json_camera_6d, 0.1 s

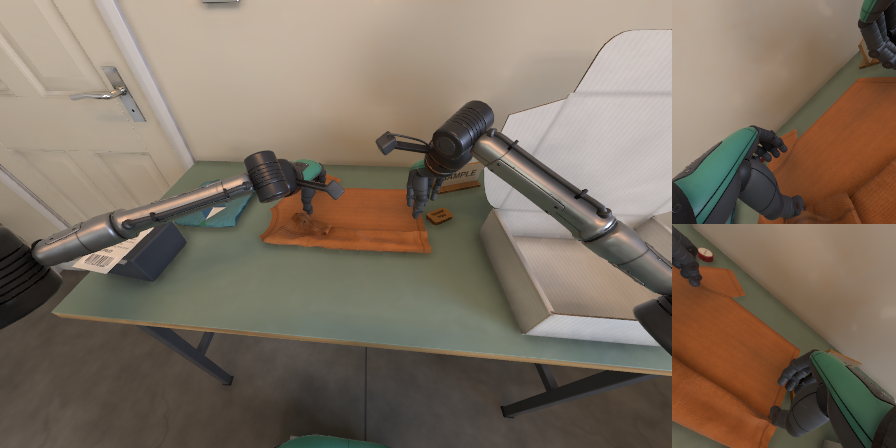R 175 -38 536, 2 80 60, 11 -60 79, 30, tips 15 24 124, 21 69 125, 4 69 125, -13 70 122, -28 72 109. L -51 -68 584, 6 46 88, -27 86 -43, 65, tips 15 -7 124, 21 -87 126, 4 -87 125, -13 -87 122, -28 -88 109. Base. Head 7 33. Camera 426, -2 -71 -71
{"right": {"position": [0.175, -0.038, 0.536], "rotation": [-0.994, -0.051, 0.095, 0.106, -0.598, 0.794], "gripper": 0.030, "thumb": [0.015, 0.024, 0.124], "index": [0.021, 0.069, 0.125], "middle": [0.004, 0.069, 0.125], "ring": [-0.013, 0.070, 0.122], "little": [-0.028, 0.072, 0.109]}, "left": {"position": [-0.051, -0.068, 0.584], "rotation": [0.961, 0.211, -0.176, -0.268, 0.861, -0.433], "gripper": 0.065, "thumb": [0.015, -0.007, 0.124], "index": [0.021, -0.087, 0.126], "middle": [0.004, -0.087, 0.125], "ring": [-0.013, -0.087, 0.122], "little": [-0.028, -0.088, 0.109]}, "base": [0.000, 0.000, 0.000], "head": [0.114, 0.580]}

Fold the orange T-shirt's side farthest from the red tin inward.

{"right": {"position": [0.175, -0.038, 0.536], "rotation": [-0.994, -0.051, 0.095, 0.106, -0.599, 0.794], "gripper": 0.030, "thumb": [0.015, 0.024, 0.124], "index": [0.021, 0.069, 0.125], "middle": [0.004, 0.070, 0.125], "ring": [-0.013, 0.070, 0.122], "little": [-0.028, 0.072, 0.109]}, "left": {"position": [-0.056, -0.070, 0.573], "rotation": [0.961, 0.210, -0.178, -0.269, 0.857, -0.441], "gripper": 0.045, "thumb": [0.015, -0.018, 0.124], "index": [0.021, -0.076, 0.126], "middle": [0.004, -0.075, 0.125], "ring": [-0.013, -0.075, 0.122], "little": [-0.028, -0.077, 0.109]}, "base": [0.000, 0.000, 0.000], "head": [0.114, 0.580]}
